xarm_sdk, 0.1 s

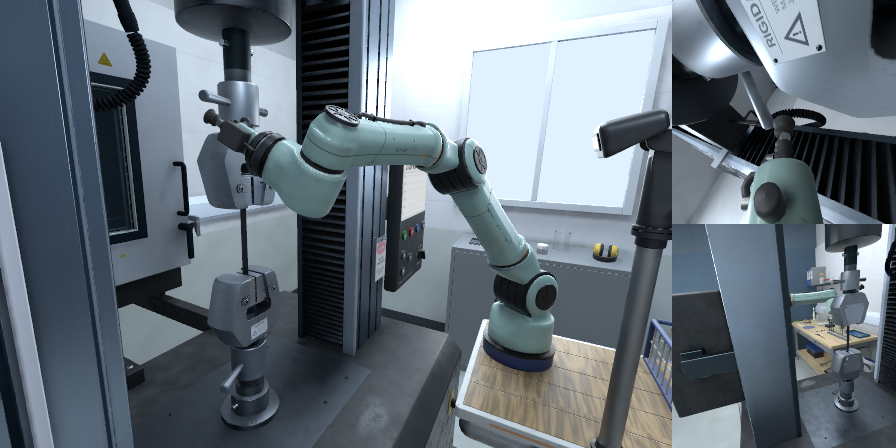R 719 543 599, 85 17 49, 46 20 -87, 40. Camera 276 915 541, 49 -85 -20, -86 -50 2
arm.set_servo_cartesian([719.0, 543.0, 599.2, -60.3, 5.1, -75.6])
arm.set_gripper_position(850)

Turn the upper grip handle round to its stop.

arm.set_servo_cartesian([761.7, 553.7, 602.6, -61.1, 10.1, -78.6])
